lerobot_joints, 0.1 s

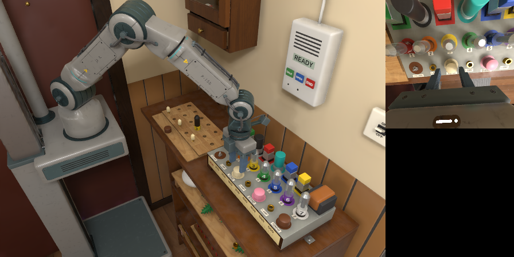R joints 54 45 12 90 -12 46 -38, 452 -412 110, 0 -1 -100, 2 -100 1, 45. Torso joints 581. Base. Camera 39 -954 776, 34 72 -61, 88 -46 -5
{"j1.pos": 54.3, "j2.pos": 44.6, "j3.pos": 11.8, "j4.pos": 90.5, "j5.pos": -12.0, "j6.pos": 45.9, "j7.pos": -38.4, "grip.pos": 41, "t1.pos": 581.2, "forward.pos": 0.0, "left.pos": 0.0, "turn_left.pos": 0.0}

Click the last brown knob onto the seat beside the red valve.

{"j1.pos": 52.7, "j2.pos": 38.3, "j3.pos": 12.2, "j4.pos": 97.9, "j5.pos": -11.2, "j6.pos": 44.8, "j7.pos": -36.1, "grip.pos": 41, "t1.pos": 581.1, "forward.pos": 0.0, "left.pos": 0.0, "turn_left.pos": 0.0}
